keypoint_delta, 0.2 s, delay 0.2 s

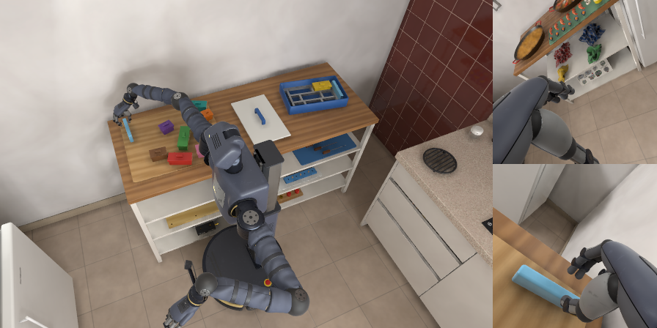R -686 1468 1422, 0 100 0, -91 0 -42, 33, tips 15 23 124, 24 71 125, 6 71 126, -10 40 66, -21 39 60. L -213 1331 336, 0 100 0, 85 0 53, 96, tips 15 12 123, 21 -106 124, 4 -106 125, -13 -107 122, -28 -104 102. Base. Camera 1572, 1 79 61, 100 -1 0

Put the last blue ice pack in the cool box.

R503509503503500501495500497t500500500i500500500m500500500l500500500 L500500500 B500500500
